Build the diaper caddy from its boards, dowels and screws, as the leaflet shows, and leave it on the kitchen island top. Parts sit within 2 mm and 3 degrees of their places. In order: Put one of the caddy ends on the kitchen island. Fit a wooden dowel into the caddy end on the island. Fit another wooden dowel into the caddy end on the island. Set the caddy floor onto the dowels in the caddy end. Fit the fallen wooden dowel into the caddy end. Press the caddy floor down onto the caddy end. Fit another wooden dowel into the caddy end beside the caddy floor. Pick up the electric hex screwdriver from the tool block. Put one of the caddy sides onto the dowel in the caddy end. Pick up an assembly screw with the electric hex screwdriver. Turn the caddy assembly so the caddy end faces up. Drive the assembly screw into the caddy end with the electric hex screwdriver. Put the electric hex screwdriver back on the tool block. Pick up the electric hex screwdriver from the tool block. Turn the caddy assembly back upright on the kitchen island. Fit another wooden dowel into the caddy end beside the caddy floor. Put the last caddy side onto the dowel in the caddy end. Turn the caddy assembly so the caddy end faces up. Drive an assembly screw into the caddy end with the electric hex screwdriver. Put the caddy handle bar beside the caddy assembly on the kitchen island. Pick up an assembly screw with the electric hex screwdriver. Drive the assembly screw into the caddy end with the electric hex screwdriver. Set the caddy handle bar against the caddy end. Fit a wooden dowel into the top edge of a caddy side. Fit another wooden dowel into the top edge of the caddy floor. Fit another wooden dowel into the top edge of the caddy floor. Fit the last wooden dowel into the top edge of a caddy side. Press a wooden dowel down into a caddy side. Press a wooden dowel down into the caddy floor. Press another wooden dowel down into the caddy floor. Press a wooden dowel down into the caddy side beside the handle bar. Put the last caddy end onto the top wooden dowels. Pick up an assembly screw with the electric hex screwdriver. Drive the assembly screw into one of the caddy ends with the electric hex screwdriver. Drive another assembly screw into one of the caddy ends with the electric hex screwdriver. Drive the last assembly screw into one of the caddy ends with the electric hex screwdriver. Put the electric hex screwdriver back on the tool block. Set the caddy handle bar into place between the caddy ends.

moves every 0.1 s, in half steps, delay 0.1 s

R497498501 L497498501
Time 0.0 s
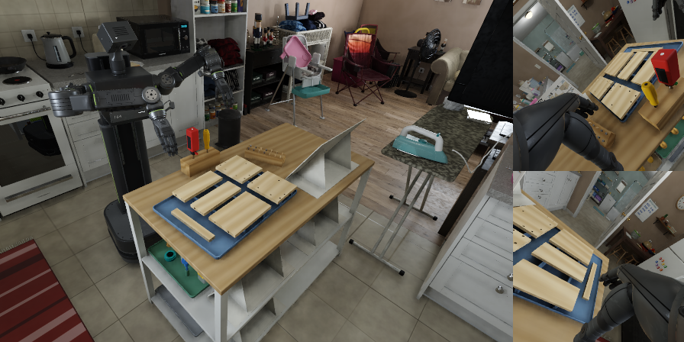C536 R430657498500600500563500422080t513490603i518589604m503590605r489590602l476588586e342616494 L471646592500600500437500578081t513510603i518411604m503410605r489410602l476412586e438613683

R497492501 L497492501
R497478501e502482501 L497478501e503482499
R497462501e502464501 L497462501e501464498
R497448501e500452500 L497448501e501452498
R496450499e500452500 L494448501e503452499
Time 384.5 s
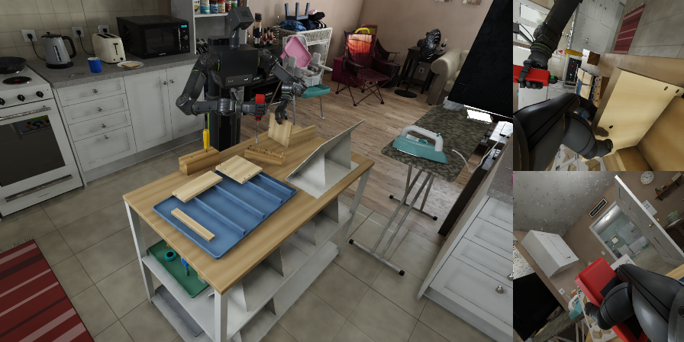C536 R526643591588504548548483414004t519526601i515548597m504538594r489541597l474553592e418667632 L555682629534586462575500566028t513481604i520440605m505440605r492467555l483467550e585663726

Lt499497500i500504500m500504500
Lt500497500i500504500m500504500
Lt500497500m500504500
Lt500496500i500504500m500504500
Li500504500m500504500
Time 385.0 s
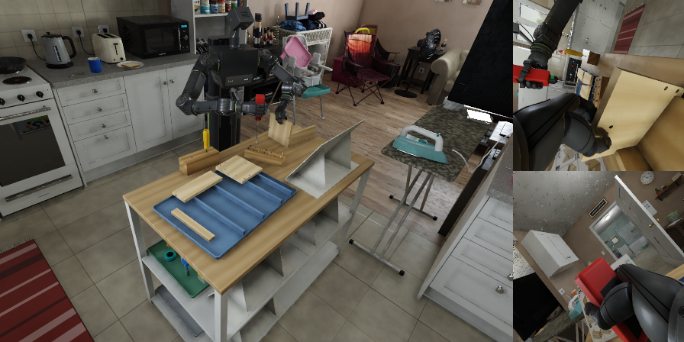C536 R526643591588504548548483414004t519526601i515548597m504538594r489541597l474553592e418667632 L555682629534586462575500566018t513477604i520445605m505446605r492467555l483467550e585663726

Lt500496500m500504500
Lt500496500i500504500m500504500
Lt500496500i500504500m500499500
Lt501493498i500503499m500504498
Lt503475489i498511495m500512494r500499498l500500498
Lt506462477i497519491m499520489r500500497
Lt507459472i496522489m498522487
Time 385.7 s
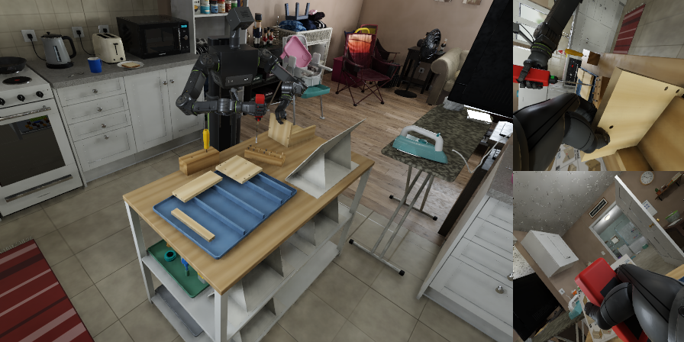C536 R526643591588504548548483414004t519526601i515548597m504538594r489541597l474553592e418667632 L555682629534586462575500566010t513471604i520449605m506449605r492466554l482467549e585663726

L503490507498502503500i496523489m498523487r500500498l501500498
L510476514493502510500r500500498
L520458524486500517500r500500498l501500498
L533440533480500522500i497524488r500500498l500500498
L542430541475500526500
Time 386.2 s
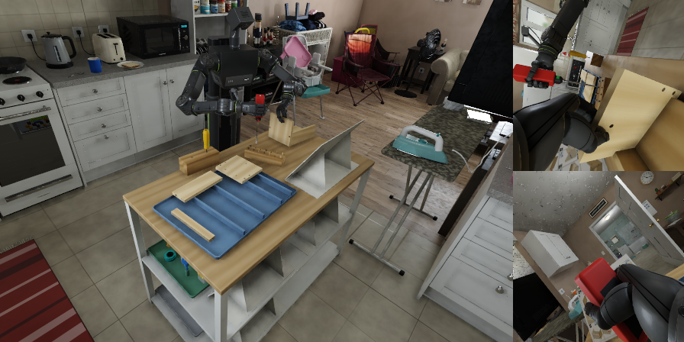C536 R526643591588504548548483414004t519526601i515548597m504538594r489541597l474553592e418667632 L557678631528586458575508566009t513470604i518449605m505450605r492467551l483467546e587663732

L549428546472500529500r500500498l500500498
L551432550471498531500
L554436552474498531500
L557438554474500531500
L561442557474500531500t506460473r500499499l500499499
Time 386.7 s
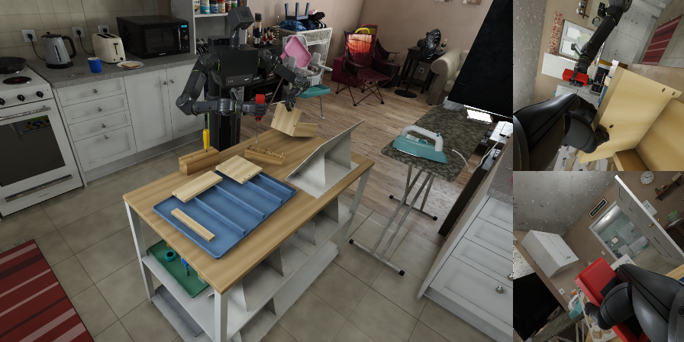C536 R526643591588504548548483414004t519526601i515548597m504538594r489541597l474553592e418667632 L567664640510581442570536562009t513470604i518449605m505450605r492467549l482467544e591661749

L554446552473500528500
L540446540478498524500
L508450513482500519500
L470458477488500514500t505459472i497523488m499521487r500499499l500499499
L439470451492500509500
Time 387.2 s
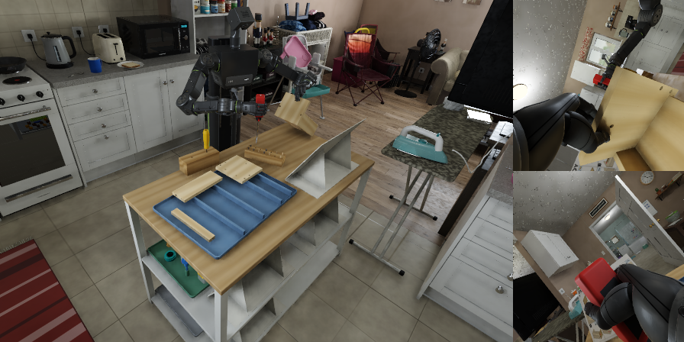C536 R526643591588504548548483414004t519526601i515548597m504538594r489541597l474553592e418667632 L575653647496570429561558554008t514471604i518450605m505451605r492466548l482466543e591662757

L422478437493500507500
L419484434493500507500
L419488434493500507500i495522489m499520488r499499500
L424492440494500505500
L433498449494500505500
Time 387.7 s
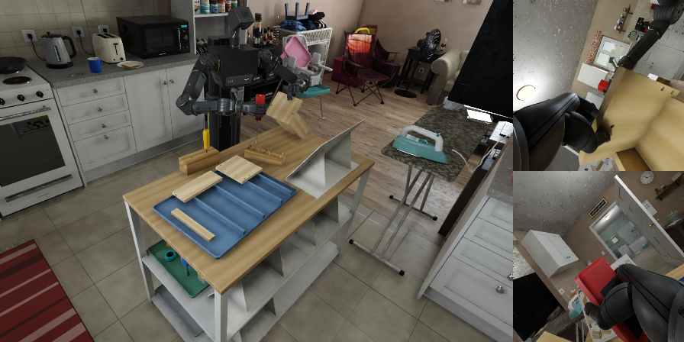C536 R526643591588504548548483414004t519526601i515548597m504538594r489541597l474553592e418667632 L560650633492567426558564551008t514471604i521450605m505451605r492465547l482465542e588666742

L449504465
L468512480
L486512493
hold
hold
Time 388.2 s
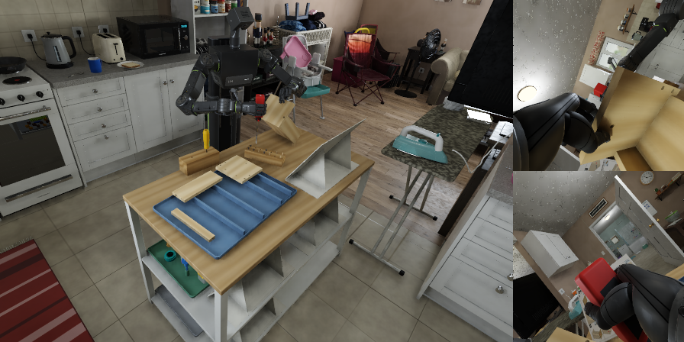C536 R526643591588504548548483414004t519526601i515548597m504538594r489541597l474553592e418667632 L551653626490565424556566550008t514471604i521450605m505451605r491464547l482465542e585669736

hold
hold
hold
hold
hold
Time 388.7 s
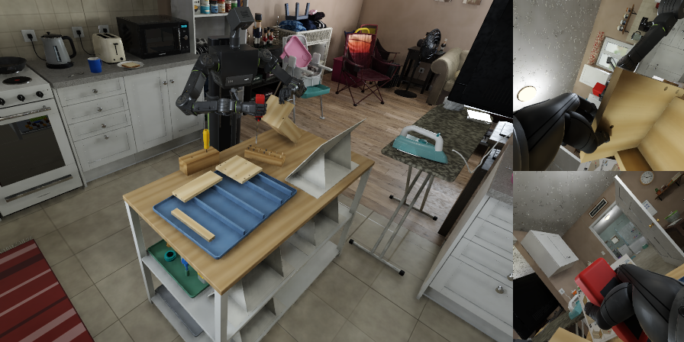C536 R526643591588504548548483414004t519526601i515548597m504538594r489541597l474553592e418667632 L551653626490565425556566550008t513471604i521450605m505451605r491464547l482465542e585669736

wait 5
L510492517494500505500
L526490530488500514500
L546490549481500521500
L560492561476500527500
L571494566472500529500
L575498567471500531500
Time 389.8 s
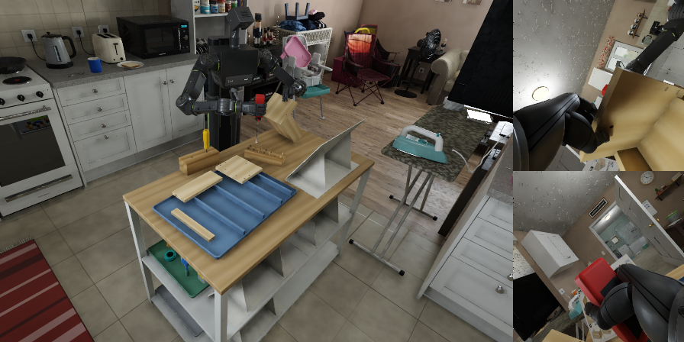C536 R525643591588504548548483414004t519526601i515548597m504538594r489541597l474553592e418667633 L559651634483554418548578541008t513471604i521450605m505450605r491464547l482465542e584673748

L575504567471500531500
L575510567471500531500t506460473i495522488m499522486
L574518566471498531500
L574524566471498531500e428562513
L571530566471500531500e432552507
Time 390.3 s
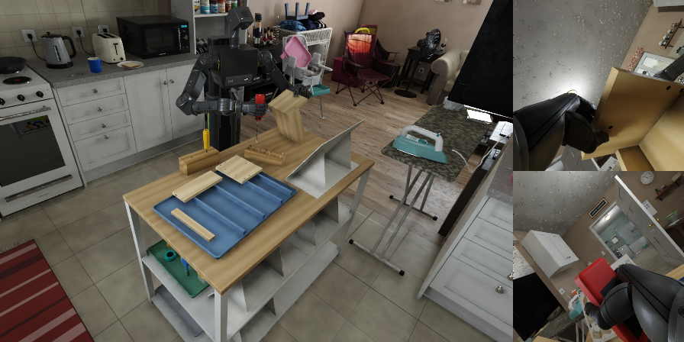C536 R526643591588504548548483414004t519526601i515548597m504538594r489541597l474553592e418667632 L574651648473530409528593523008t512471604i520450605m505450605r491464547l482465542e570689756

L568536564471500531500e437544500
L559536558475500529500e446534494
L549534549477500526500e457526492
L535528537482500519500e469518488
L527522528487500515500e472516481
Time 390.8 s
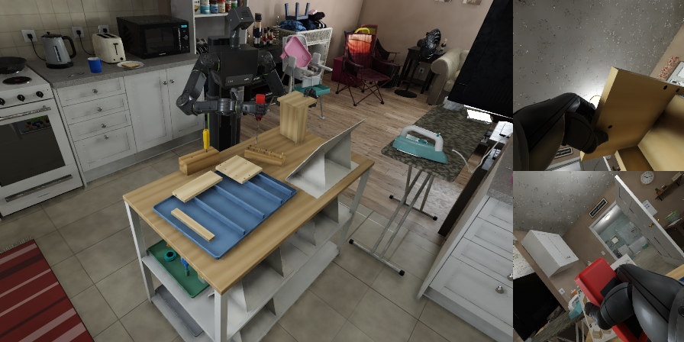C536 R526643591588504548548483414004t519526601i515548597m504538594r489541597l474553592e418667632 L588656660469506405507600504008t512470603i519449605m505449605r491464547l482465542e559696756

L516516519490502510500e476514478
L510510514494502508500e480510479
hold
L499502504499500502500
hold
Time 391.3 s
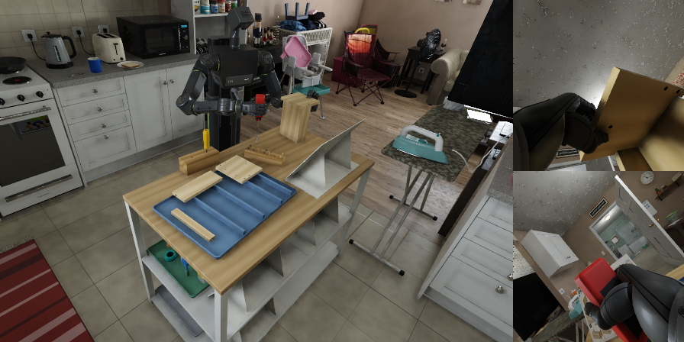C536 R526643591588504548548483414004t519526601i515548597m504538594r489541597l474553592e418667632 L592658663469498405500600498008t512470604i519450605m505449605r491464547l482465542e556697753

hold
hold
hold
hold
hold
hold
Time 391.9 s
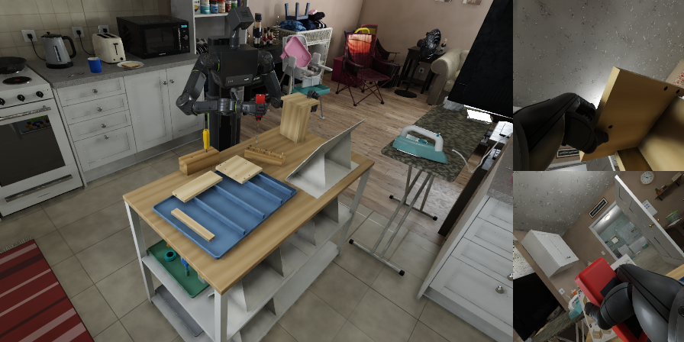C536 R526643591588504548548483414004t519526601i515548597m504538594r489541597l474553592e418667632 L592659663469498405500600498008t512470604i519450605m505449605r491464547l482465542e555698753

hold
L499496502
hold
hold
hold
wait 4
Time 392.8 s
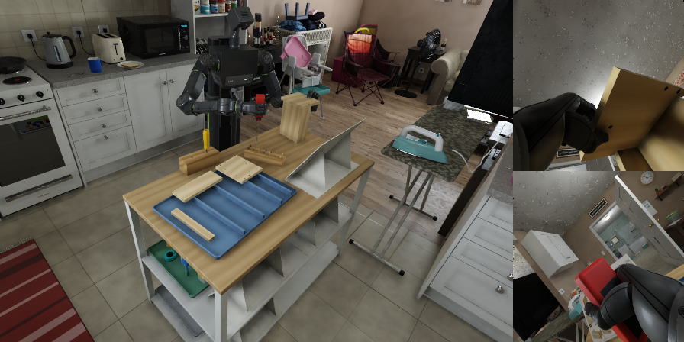C536 R526643591588504548548483414004t519526601i515548597m504538594r489541597l474553592e418667632 L592658663469498405500600498009t512471604i519450605m505450605r491464547l482465542e556697753

hold
Lt503477490i498513495m500512494
Lt500499500i500501500m500501500
Lt500501500i500499500m500499500
Lt500501500i500498500m499498500
Lt500501499i500498499m499498499
Lt500501499i500497500m500497500
Lt500509500i500491500m500492500r500500501l500501503
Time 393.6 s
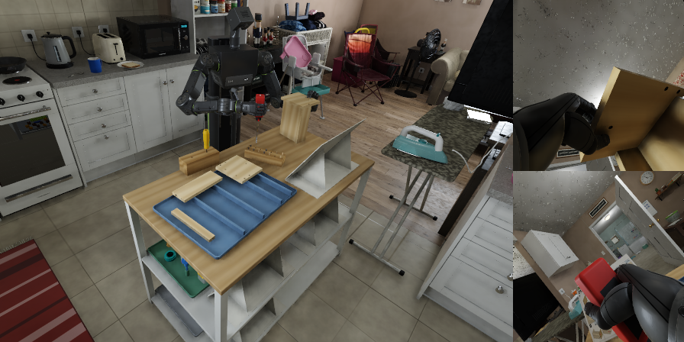C536 R526643591588504548548483414004t519526601i515548597m504538594r489541597l474553592e418667632 L592658663469498405500600498015t512474604i519447605m505447605r491464547l482465542e556697753

Lt501515500i500486501m500487501r500502505
Lt501517500i500486500m500487500l501502505
Lt501509500i501492500m500492500r500501503l500501503
Lr500500502
Lt500499501r500500502l500500501
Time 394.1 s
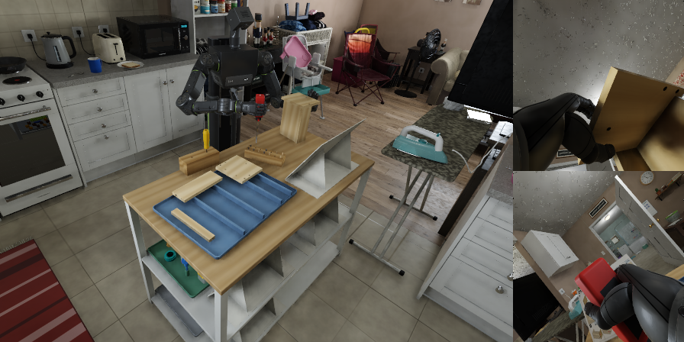C536 R526643591588504548548483414004t519526601i515548597m504538594r489541597l474553592e418667632 L592658663469498405500600498046t513490604i520432605m505433605r491466552l481467547e556697753

L502500511r500501502l501500501
L505502525r500500502l501500501
L511504547t500499500r500500502l501500501
L518504569l500500501
L521502575l500500502
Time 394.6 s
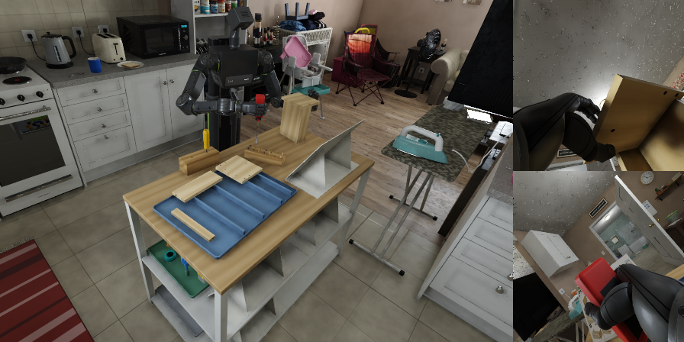C536 R526643591588504548548483414004t519526601i515548597m504538594r489541597l474553592e418667632 L594659669469498405500600498044t513489605i520432605m505433605r491466555l482467549e555698757

L519500564
L511500544
L506498523
hold
hold
